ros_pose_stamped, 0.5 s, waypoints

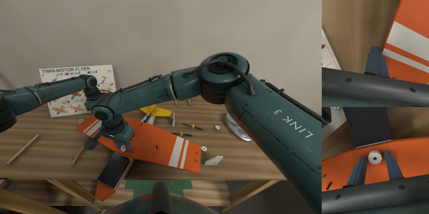R 372 151 87, 3 -3 -100, 35 93 -2, 36. L 591 338 65, 1 0 -100, -99 15 -1, 0. Base. Head 0 38. Camera 116 0 494, 79 0 -62, 0 -100 0
right_pose: {position: {x: 0.3718, y: 0.1507, z: 0.0874}, orientation: {x: 0.180, y: 0.983, z: -0.012, w: 0.018}}
right_gripper: {position: 0.0358}
left_pose: {position: {x: 0.5913, y: 0.3380, z: 0.0646}, orientation: {x: -0.651, y: 0.759, z: -0.003, w: 0.002}}
left_gripper: {position: 0.0000}
base: {forward: 0.0000, left: 0.0000, turn_left: 0.000}
head: {pan: 0.000, tilt: 0.663}

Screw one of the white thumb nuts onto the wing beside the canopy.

right_pose: {position: {x: 0.3707, y: 0.1511, z: 0.1280}, orientation: {x: 0.180, y: 0.983, z: -0.012, w: 0.018}}
left_pose: {position: {x: 0.5914, y: 0.3378, z: 0.0652}, orientation: {x: -0.651, y: 0.759, z: -0.003, w: 0.002}}
left_gripper: {position: 0.0005}
base: {forward: 0.0000, left: 0.0001, turn_left: 0.000}
